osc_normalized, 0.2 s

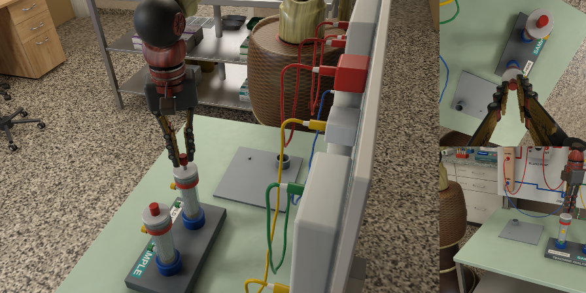R 629 -508 246, 0 0 -100, -12 -99 0, 16. Base. Camera 1240 -523 734, -77 12 -62, 21 97 -8

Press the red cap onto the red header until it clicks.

[-0.001, 0.002, -0.016, 0.000, 0.000, 0.000, 1.00, 0.000, 0.000, 0.000]
